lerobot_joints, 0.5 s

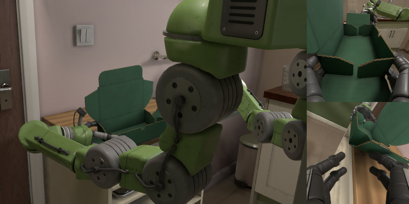R joints 27 -1 69 37 122 -139 24, 551 -185 924, 19 89 -41, 84 7 54, 47, tips 19 -33 146, 18 30 146, -18 33 147, -18 -33 147. L joints 17 11 56 24 124 -129 44, 581 96 906, 6 -98 -21, -100 -6 0, 125, tips 18 67 147, 18 -74 143, -18 -76 143, -18 65 147. Torso joints 605. Base. Camera -285 562 1327, 77 -57 -29, -58 -81 5
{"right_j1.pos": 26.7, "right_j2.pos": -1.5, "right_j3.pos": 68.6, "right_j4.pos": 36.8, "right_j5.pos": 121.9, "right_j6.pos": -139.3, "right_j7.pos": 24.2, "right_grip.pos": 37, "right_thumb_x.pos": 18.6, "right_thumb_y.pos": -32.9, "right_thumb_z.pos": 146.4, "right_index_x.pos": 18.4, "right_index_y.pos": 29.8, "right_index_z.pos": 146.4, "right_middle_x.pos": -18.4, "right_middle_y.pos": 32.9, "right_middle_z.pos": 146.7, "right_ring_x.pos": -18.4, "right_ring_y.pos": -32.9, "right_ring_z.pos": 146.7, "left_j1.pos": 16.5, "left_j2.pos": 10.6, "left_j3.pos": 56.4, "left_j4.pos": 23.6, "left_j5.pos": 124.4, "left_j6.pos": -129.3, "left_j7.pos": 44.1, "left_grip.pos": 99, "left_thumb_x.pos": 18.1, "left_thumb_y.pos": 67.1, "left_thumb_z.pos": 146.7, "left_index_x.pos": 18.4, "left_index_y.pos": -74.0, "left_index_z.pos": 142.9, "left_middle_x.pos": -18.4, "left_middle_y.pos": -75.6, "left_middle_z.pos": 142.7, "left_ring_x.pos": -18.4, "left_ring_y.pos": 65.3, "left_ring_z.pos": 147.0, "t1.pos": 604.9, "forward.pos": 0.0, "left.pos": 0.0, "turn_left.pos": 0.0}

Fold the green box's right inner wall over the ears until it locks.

{"right_j1.pos": 22.8, "right_j2.pos": 6.9, "right_j3.pos": 64.0, "right_j4.pos": 37.5, "right_j5.pos": 120.5, "right_j6.pos": -143.7, "right_j7.pos": 10.6, "right_grip.pos": 42, "right_thumb_x.pos": 18.6, "right_thumb_y.pos": -32.7, "right_thumb_z.pos": 146.4, "right_index_x.pos": 18.4, "right_index_y.pos": 36.2, "right_index_z.pos": 147.1, "right_middle_x.pos": -18.4, "right_middle_y.pos": 32.7, "right_middle_z.pos": 146.7, "right_ring_x.pos": -18.4, "right_ring_y.pos": -32.6, "right_ring_z.pos": 146.7, "left_j1.pos": 16.3, "left_j2.pos": 10.6, "left_j3.pos": 56.7, "left_j4.pos": 23.7, "left_j5.pos": 123.9, "left_j6.pos": -129.7, "left_j7.pos": 44.3, "left_grip.pos": 85, "left_thumb_x.pos": 18.1, "left_thumb_y.pos": 40.7, "left_thumb_z.pos": 150.1, "left_index_x.pos": 19.4, "left_index_y.pos": -33.5, "left_index_z.pos": 148.3, "left_middle_x.pos": -17.4, "left_middle_y.pos": -35.2, "left_middle_z.pos": 148.0, "left_ring_x.pos": -17.4, "left_ring_y.pos": 25.0, "left_ring_z.pos": 148.1, "t1.pos": 604.9, "forward.pos": -0.1, "left.pos": 0.0, "turn_left.pos": 0.0}
